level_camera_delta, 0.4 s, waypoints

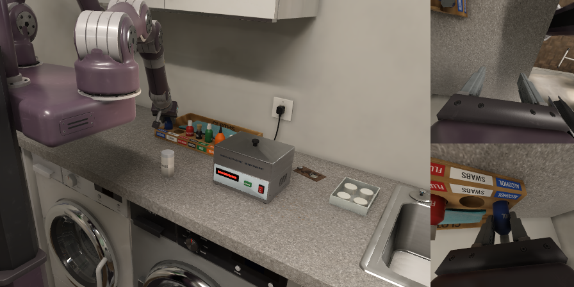R -169 503 1385, 5 71 71, -100 0 7, 34. L -414 325 1301, 0 100 0, -58 0 -81, 70. Base. Camera 579, 2 40 92, 100 -5 0

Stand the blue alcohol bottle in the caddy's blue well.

R500509499500500500498 L500500500 B500500500
